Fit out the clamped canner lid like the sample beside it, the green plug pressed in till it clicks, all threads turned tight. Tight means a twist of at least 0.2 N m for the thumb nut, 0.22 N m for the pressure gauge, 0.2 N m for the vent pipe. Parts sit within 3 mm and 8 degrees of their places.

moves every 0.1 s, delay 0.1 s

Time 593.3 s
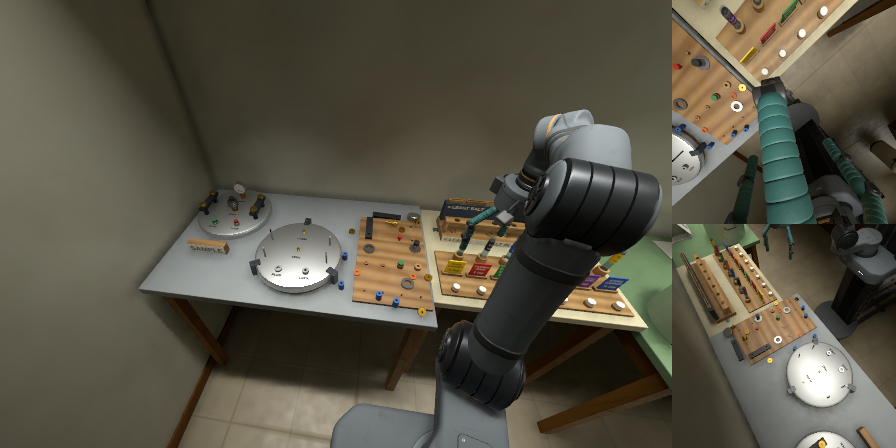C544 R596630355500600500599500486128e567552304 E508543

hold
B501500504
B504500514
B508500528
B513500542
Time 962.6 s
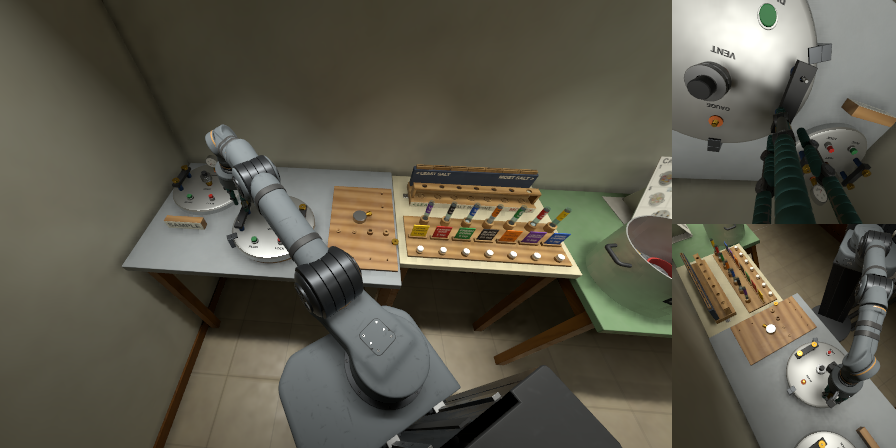C552 R412687419489599514455507411042e455607362 E472551

R499500501506443493500
R499500500506444493500
R500500500506444492500
R500500500506444492500
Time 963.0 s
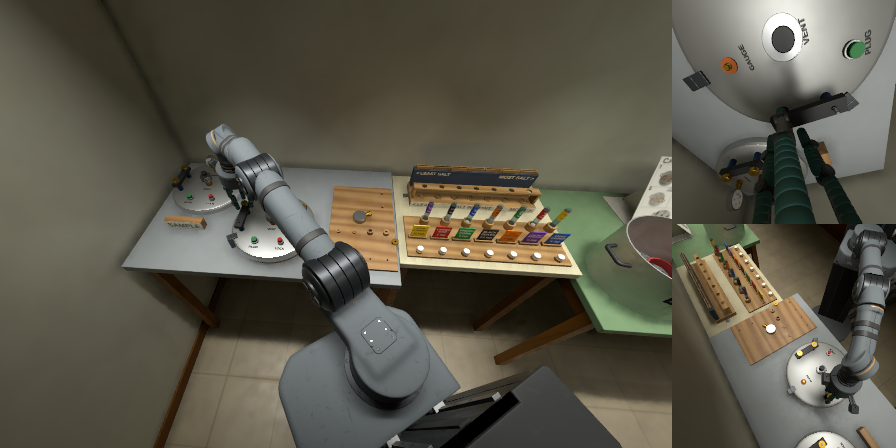C552 R412687420489598514536517408042e456607363 E472551

R500500500506444493500
R500500499506444493500
R500500500506444492500
R500500500506444492500
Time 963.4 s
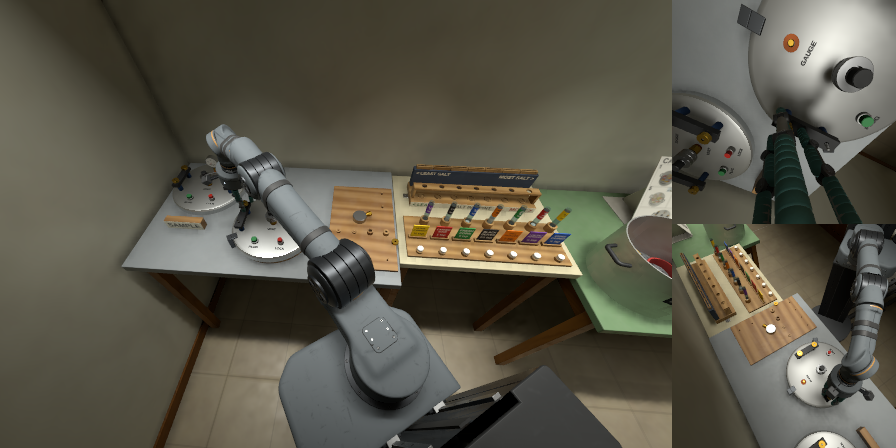C552 R412687420489598514596514478042e457608364 E472551

R499500500506444492500
R501500500506444492500
R500500500506444492500
R500500500506444492500
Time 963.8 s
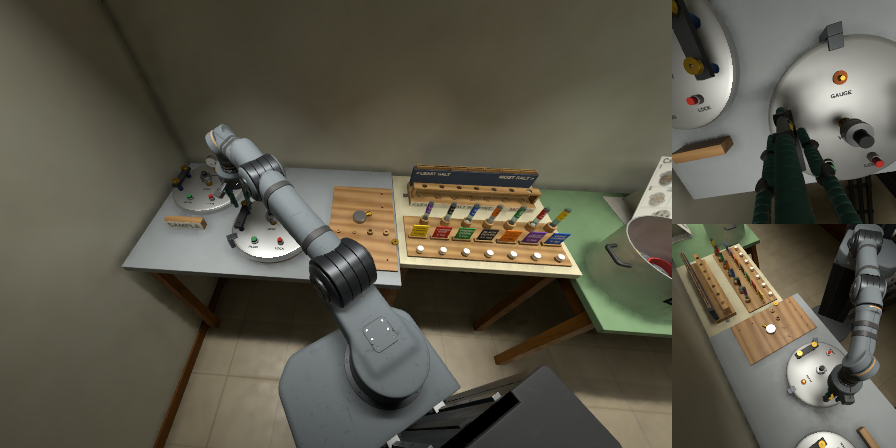C552 R412687420489598514582501557042e457608364 E472551

R500501500506444492500
R501500500506444492500
R501500500506444492500
R500500500506444492500
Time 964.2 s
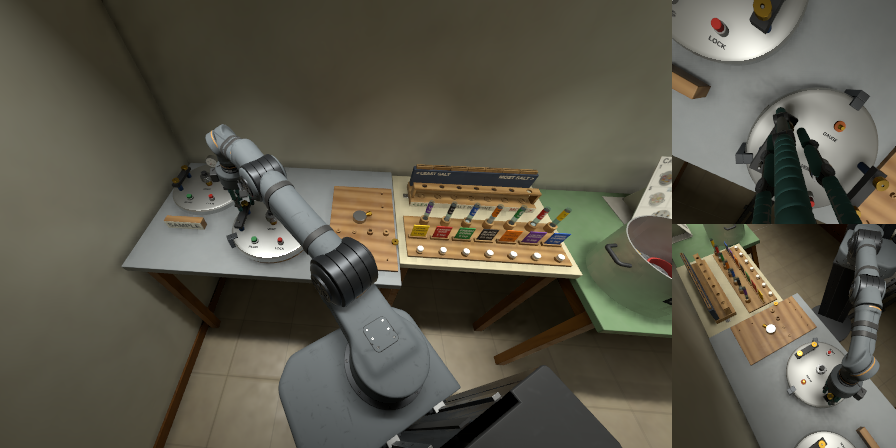C552 R412687420489598514513488598042e458609365 E472551

R500500500506444492500
R500500500506444492500
R501500500506444492500
R500500500506444492500
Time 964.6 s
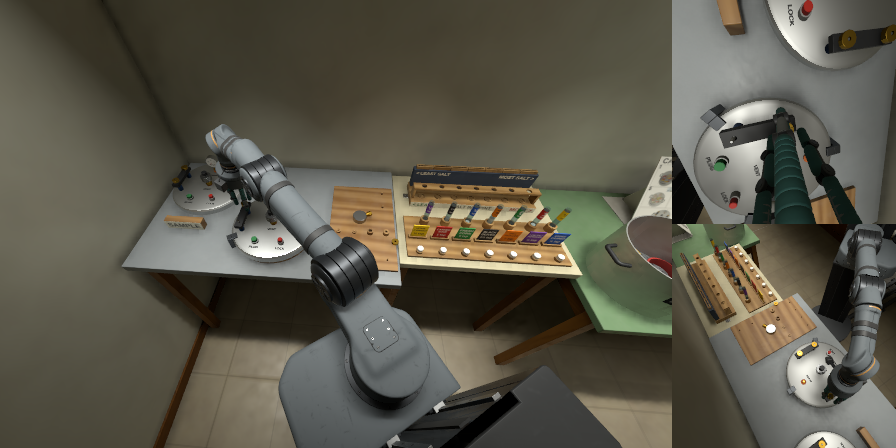C552 R412687420489598514443483580042e458609365 E472551

R499500500506443492500
R499501500505447493473
R500500500503467495500
R501500500502488498500
